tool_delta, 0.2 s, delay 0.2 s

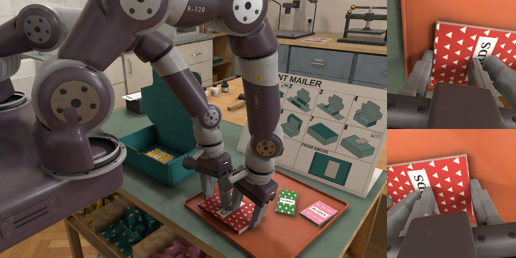R 118 498 600, -12 98 16, 65 20 -74, 54. L 53 499 665, 12 98 -16, 64 -20 -74, 54. Base. Camera 524, -1 41 91, 100 2 0

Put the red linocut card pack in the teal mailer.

R499493481501500500498 L500508481499500500498 B500500500
